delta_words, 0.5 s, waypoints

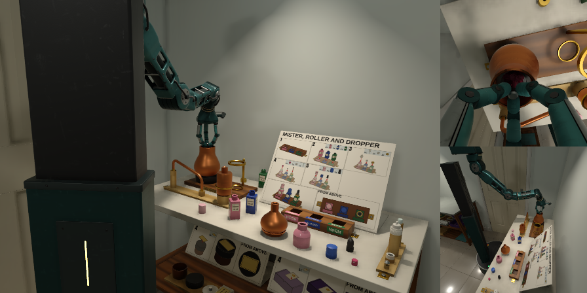R -51 264 1382, 1 100 2, 18 2 -98, 8, tips 0 -13 152, 11 6 152, -10 6 152. Base. Camera 1251, 0 20 98, 100 -2 0

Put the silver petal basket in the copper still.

R right 0 tipaway 0 open 16t500492500i508504500m492504500 B500500500
